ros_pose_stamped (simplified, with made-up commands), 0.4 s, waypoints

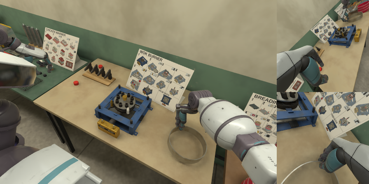R 683 -371 53, -32 -19 -93, 80 47 -37, 0, tips 21 47 153, 34 63 155, 9 66 153. L 497 437 241, 0 1 -100, -82 57 0, 20, tips 22 -30 153, 23 -87 155, 9 -54 93. Base. Camera 102 -351 768, 67 30 -68, 46 -88 6
right_pose: {position: {x: 0.6831, y: -0.3714, z: 0.0533}, orientation: {x: -0.488, y: -0.853, z: 0.163, w: 0.093}}
right_gripper: {position: 0.0000}
right_thumb: {thumb_x: 0.0208, thumb_y: 0.0467, thumb_z: 0.1532}
right_index: {index_x: 0.0337, index_y: 0.0633, index_z: 0.1552}
right_middle: {middle_x: 0.0087, middle_y: 0.0661, middle_z: 0.1534}
left_pose: {position: {x: 0.4967, y: 0.4372, z: 0.2410}, orientation: {x: -0.466, y: 0.885, z: 0.005, w: 0.005}}
left_gripper: {position: 0.0203}
left_thumb: {thumb_x: 0.0217, thumb_y: -0.0295, thumb_z: 0.1529}
left_index: {index_x: 0.0225, index_y: -0.0865, index_z: 0.1549}
left_middle: {middle_x: 0.0090, middle_y: -0.0539, middle_z: 0.0932}
base: {forward: 0.0000, left: 0.0000, turn_left: 0.000}

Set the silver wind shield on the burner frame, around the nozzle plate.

right_pose: {position: {x: 0.6839, y: -0.3528, z: 0.1874}, orientation: {x: -0.422, y: -0.887, z: 0.168, w: 0.080}}
right_thumb: {thumb_x: 0.0245, thumb_y: 0.0713, thumb_z: 0.1436}
right_index: {index_x: 0.0303, index_y: 0.0505, index_z: 0.1495}
right_middle: {middle_x: 0.0078, middle_y: 0.0573, middle_z: 0.1488}
left_pose: {position: {x: 0.4958, y: 0.4377, z: 0.2406}, orientation: {x: -0.467, y: 0.884, z: 0.005, w: 0.005}}
left_gripper: {position: 0.0202}
left_thumb: {thumb_x: 0.0218, thumb_y: -0.0293, thumb_z: 0.1530}
left_index: {index_x: 0.0224, index_y: -0.0863, index_z: 0.1553}
left_middle: {middle_x: 0.0089, middle_y: -0.0545, middle_z: 0.0926}
base: {forward: -0.0002, left: -0.0001, turn_left: 0.000}
